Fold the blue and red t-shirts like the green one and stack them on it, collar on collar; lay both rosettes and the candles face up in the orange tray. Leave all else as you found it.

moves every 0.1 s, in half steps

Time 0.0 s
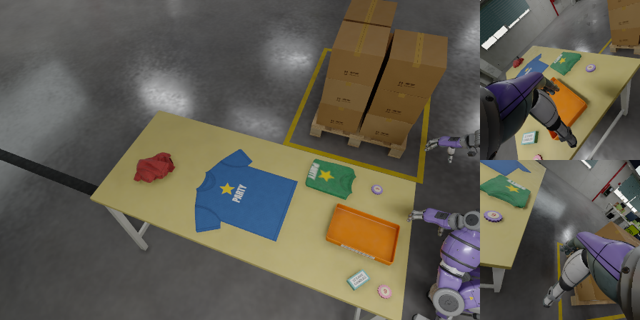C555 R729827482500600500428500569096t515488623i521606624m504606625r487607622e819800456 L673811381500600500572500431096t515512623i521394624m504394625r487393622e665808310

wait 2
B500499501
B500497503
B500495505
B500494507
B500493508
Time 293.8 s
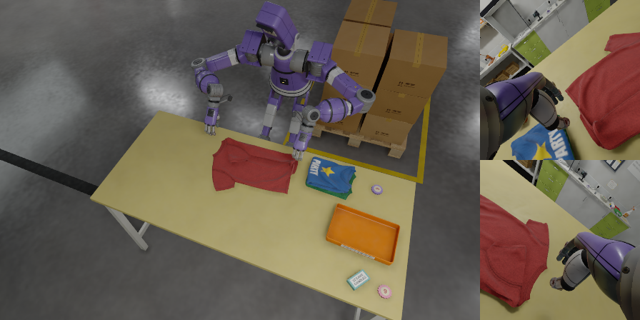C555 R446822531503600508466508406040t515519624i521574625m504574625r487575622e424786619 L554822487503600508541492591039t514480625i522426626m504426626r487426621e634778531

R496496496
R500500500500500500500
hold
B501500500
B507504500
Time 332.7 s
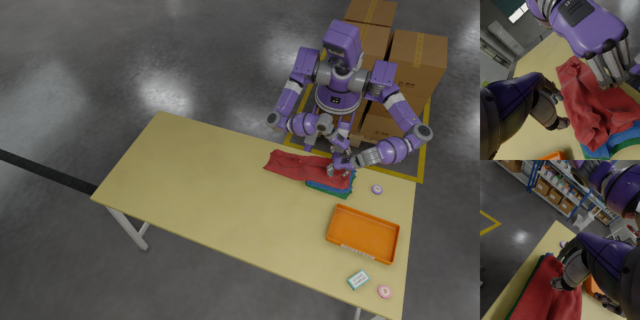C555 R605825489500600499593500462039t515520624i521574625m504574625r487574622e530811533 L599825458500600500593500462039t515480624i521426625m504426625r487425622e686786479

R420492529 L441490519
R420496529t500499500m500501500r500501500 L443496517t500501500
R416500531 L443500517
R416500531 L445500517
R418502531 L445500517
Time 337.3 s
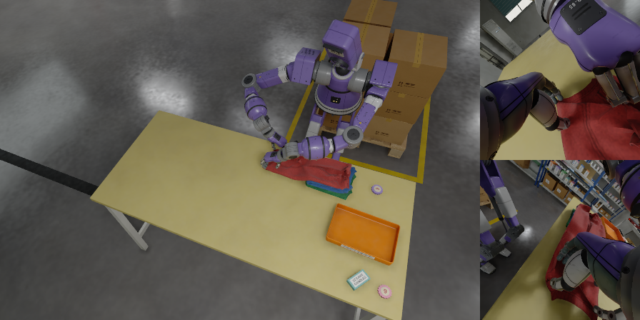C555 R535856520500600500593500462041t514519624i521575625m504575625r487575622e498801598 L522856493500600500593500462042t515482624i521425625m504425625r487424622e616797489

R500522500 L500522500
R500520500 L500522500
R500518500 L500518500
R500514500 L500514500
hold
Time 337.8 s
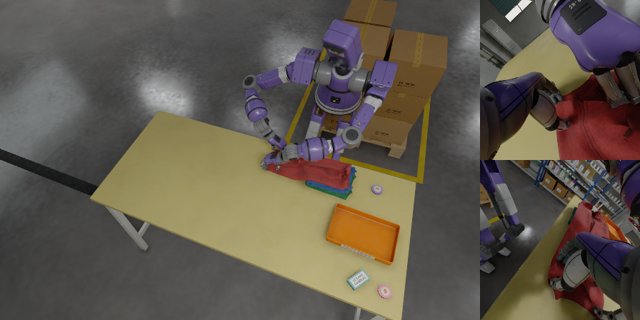C555 R535860520500600499593500462041t514519624i521575625m504574625r487575622e499803597 L522860493500600500593500462042t515482624i521425625m504425625r487424622e616799491

Rt501501500i500498500m500499500r500498500 Lt500498500i500502500m500502500r500502500
R500506500t501506500i500497500r500495500 L502506498t500493499i500503500m500501500r500505500
Rt501515498i500493499m500497500 Lt501484497i500508499m500503499
R502506500t502524493i500487497m500494499 L504506498t502474493i499513497m500507498r500504500
Rt503528490i500483496m500491498r500497500 Lt503471491i499516496m500509498r500503500
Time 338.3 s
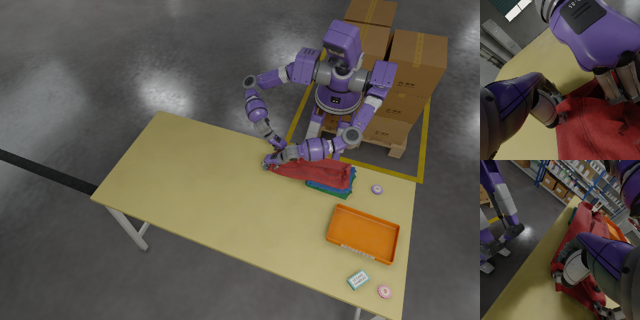C555 R535861520500600499593499462014t516538620i521565623m504570623r487570622e499803597 L523861493500600500593500462014t516463620i521436623m504430623r487430622e616800490

R502504500t502519493i500486497m500492499r500496500 L504504498t502479493i500512497m500509499r500504500
R502502500t501508498m500494500r500495500 L504502496t501490497m500507500r500505500
R502502500t500503500m500495501r500495500 Lt500495499i500506499r500506500
R502502498t500503500i499494499r500495500 L504502498t500497500m500504500r500506500
Rt500501500i499496499r500496500 L504502498t499499501i500505500
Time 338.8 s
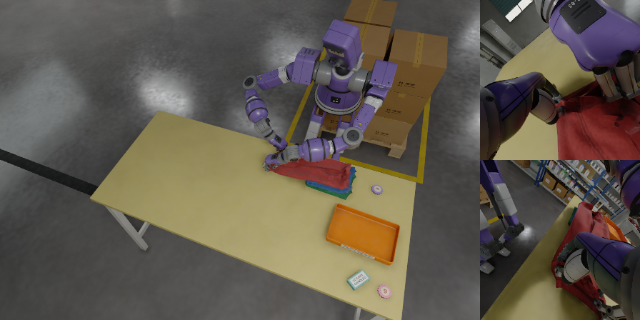C555 R536860519500600499593500462001t517545619i521560623m504562623r487563622e499804597 L524861492500600500593500463002t517456620i521440623m504437624r487438622e617800490

R502504500t500501500i500495499m500497500r500496500 L504502498m500503500r500504500
R502504500t500501500i500496499 L504502498m500503500
R502504500t500504500i500495499m500497500 Lt500496499i499506499m500504500r500503500
R502504500t501510496i499491497m500496499r500498500 L504504496t500494498i499507498m500505499
R502504500t501514494i499489496m500495499 L504504496t501490496i499509497m500506498r500502500
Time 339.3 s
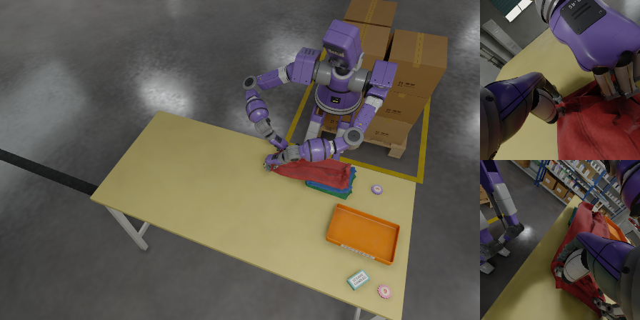C555 R537860519500600499593500462000t517544620i521559624m504560623r487559622e499804597 L524861492500600500593501462002t516457621i520441624m504439624r487442622e618800489

R502504500t502517492i499487495m501494498r500498500 L504504496t501485494i500512496m500507498
R502504498t502518492i500486495m501494498 L504504498t502483492i500513495m501507498r500501500
R502504498m501494498r500498500 L504504498t502481491i499515494m501508497r500501500
R504504500t502518491i500485494m500493498 L506504496t502480490i499516494r500502500
R504504500t502519491i499484494m500492498r500498500 Lm500508497
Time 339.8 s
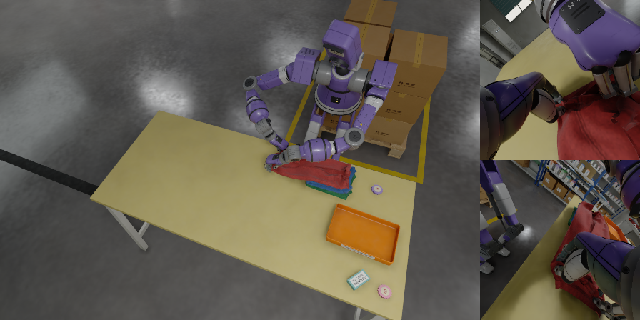C555 R537860519500600499593500462000t517545620i522559624m504559624r487557622e499804596 L525861492500600500593501462000t517455621i521441625m504441624r487444622e619800489

R504504500 L504504496t502479490i500517493
Rt502520490r500498500 Li499518493m500509497r500501500
Ri498484494m500492497
Rt502521490 Lt502479489r500502500
Ri499483493r500499500 Lt502478489i498519493m501509496
Rm501492497r500498500
Rt503522489i499482493 Li499519492
Rt502522489 Lm500510496
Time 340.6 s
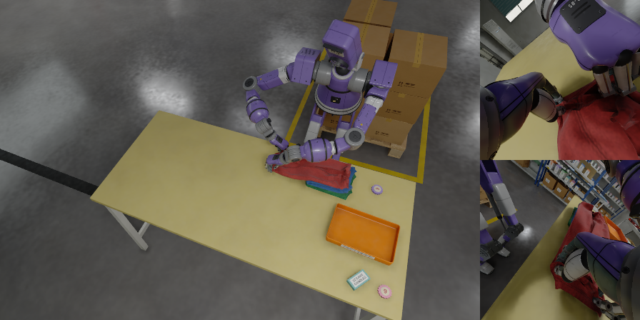C555 R537860519500600499593500462000t516545621i521558625m504557624r487554622e499805596 L525860492499600500593501462000t517455622i521441625m505442625r487447622e619800489

Lt502477488i499519492
Rm501492497 Lr500501500
R500504500i500482492r501499499 L502504500
R502496500 L504496498
R502486498t503523488m500491496 L504484496
R506472498r500499500 L506470496i500520492
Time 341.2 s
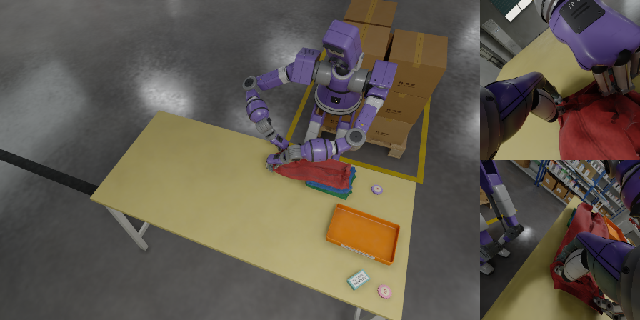C555 R538858519500600500593500462000t517545621i521558625m504556624r488553621e499804596 L526858491500600500593500462000t516456622i520441625m504443625r487448622e620799488

R508458496 L506458496
R510452497i498482492 L510452497e515472481
R512454495502500502500 L512454495e517472481
R514456493 L514456493502500502500e521478481
R516458493502500502500 L517458491502500504500
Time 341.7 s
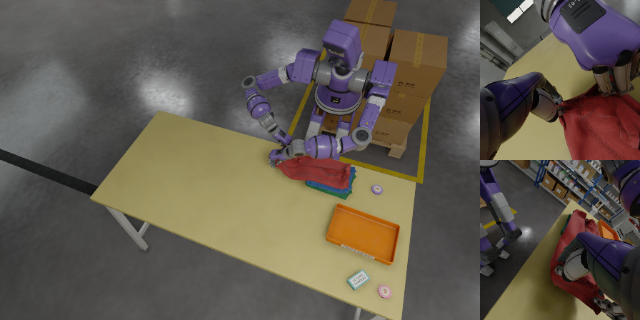C555 R541846517499600500593501462000t515545621i519558625m503555624r488552622e497802594 L529846490499600501593501462000t516456622i520441626m504443625r487448622e624793483

R518458493502500504500 L519458491502500504500
R520460493502500506500 L519458491502500504500
R522460493504500506500 L521460487504500506500
R525462491504500506500 L523462487504500508500
R521470491502500506500 L521470489
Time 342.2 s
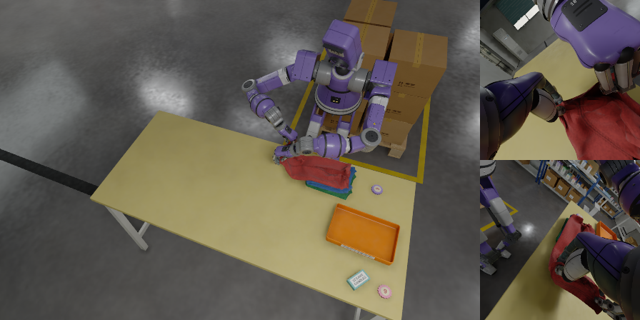C555 R546836515493600503592507462000t515545621i519558625m503555624r488552622e497802586 L534836487493600502593507463000t516456622i520441626m504443625r487448622e632791479

R514478495502500504500 L514478493502502504500
R508488498 L508488494
hold
L500500500
hold
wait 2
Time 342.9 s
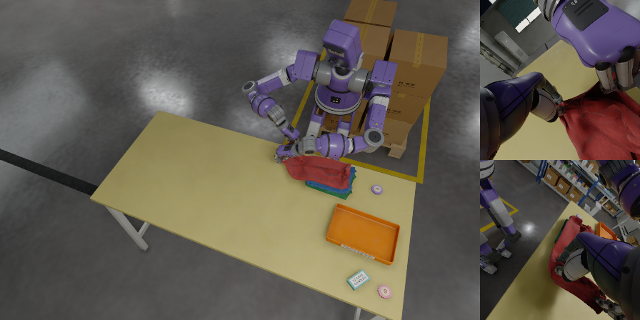C555 R548834515492600503592509462000t515545621i519558625m503555624r488552622e497802583 L536834486492600503592509462000t516456622i520441626m504443625r487448622e634790478

R506490496500500502500 L506492496
R514480493502500504500 L514482493502500502500
R525470489502500504500 L527470488502498504500
R533464486502500506500 L535464486504500506500
R539462484504500506500 L539462484504500508500e547484485
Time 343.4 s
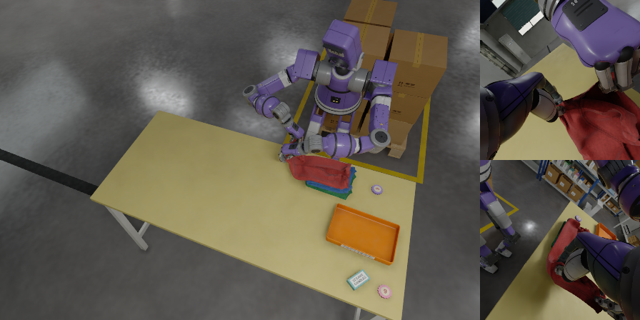C555 R553827513488599504592513462000t515545621i519558625m503555624r488552622e499803576 L542827484488599505592513462000t516456622i520441626m504443625r487448622e640789476

R539464484504500506500 L539466484504500508500e547488489
R541466482504498508500 L541466480504500506500
R543470480504500508500 L543470480504500506500
R545474481504500508500 L545474481504500508500
R547476481504500508500 L547478481503500510500
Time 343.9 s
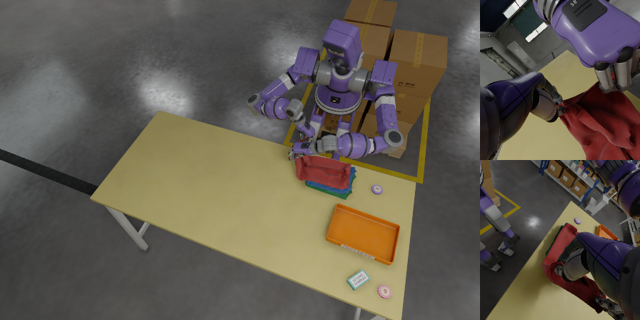C555 R564819508481598508591521463000t515545621i519558625m503555624r488552622e504802557 L553819479481598507591520463000t516456622i520441626m504443625r487448622e653787474

R549480481503500510500 L549480479503500510500
R551482479503500510500e528474430 L551482479506500508500
R551482479503500510500e526462433 L551484479506500508500
R551484479504500508500e532464436 L551486479505500510500
R553488479504500508500e536466440 L551488477503500510500
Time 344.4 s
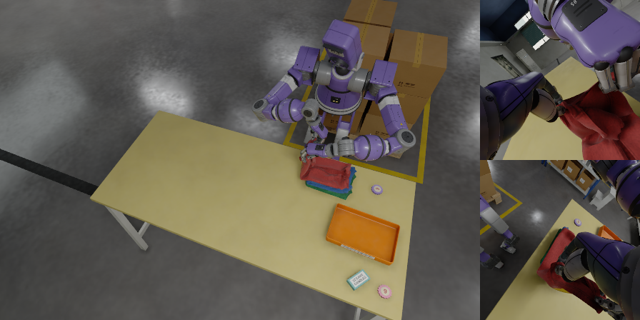C555 R577815503472595511588530464000t515545621i519558625m503555624r488552622e512796539 L566815474472595511588530464000t516456622i520441626m504443625r487448622e668789475

R553494477503500510500e537462442 L553494477503500510500
R551498477503500510500e541468446 L551498479503500510500
R553504479504500508500e547480453 L551504479506500508500
R553508479504500508500e547478457 L551508477506500508500
R551510479502500508500e542470460 L551512477504500508500
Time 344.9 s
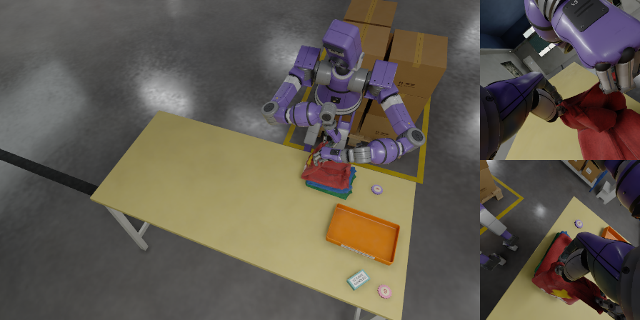C555 R591815497463592515585539465000t515545621i519558625m503555624r488552622e523788525 L579815468464592514585539466000t516455622i520441626m504443625r487448622e681792479

R549516479502500508500e542476464 L551518479504500508500
R549518479504500508500e544478466 L549518479504500508500
R551520479504500508500e546476469 L549520479504502508500
R549520479504500508500e550480471 L549522479504502508500
R547522481502500508500 L549524479504500508500
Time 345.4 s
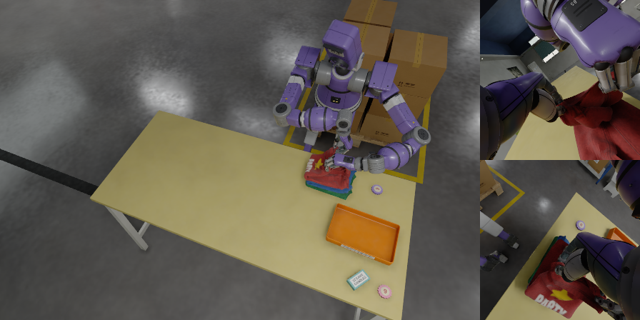C555 R603820491456588518582547467000t515545621i519558625m503555624r488552622e536781516 L592820463457589517582547466000t516455622i520441626m504443625r487448622e690796484

R547526481502500508500 L547526481506500508500
R545530481504500508500 L545528481505500510500
R545534483504500508500e555492481 L543534482503500510500e519510517
R541536482504500508500e551482483 L541536482504500508500
R539536482502500508500e551490487 L539538482504500506500t503477488
